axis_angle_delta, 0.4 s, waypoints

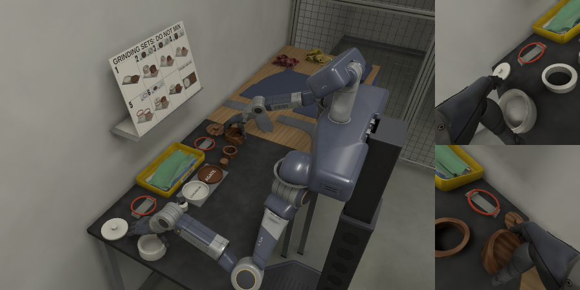R 561 -370 35, -1 -1 -100, 100 0 -1, 96, tips 15 -12 123, 21 105 124, 4 103 125, -13 99 122, -28 97 106. L 521 380 62, 0 0 -100, -100 1 0, 96, tips 15 23 117, 21 -117 118, 4 -118 119, -13 -118 115, -28 -115 94. Base. Camera -92 982 1170, 38 -68 -63, -87 -49 1

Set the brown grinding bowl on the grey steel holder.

right position: 0.1 0.0 -0.3; rotation: -0.21 0.21 -0.95 0.1; gripper: 8.6; thumb: 0.3 3.6 0.4; index: -0.2 -1.8 0.4; middle: 0.2 -1.4 0.0; ring: 0.0 -0.3 0.0; little: 0.0 0.1 0.0
left position: 0.0 0.0 -3.1; thumb: 0.0 -0.1 0.0; middle: 0.0 -0.1 0.0; ring: 0.0 0.1 0.0; little: 0.0 0.0 0.0
base: 0.0 0.0 0.0
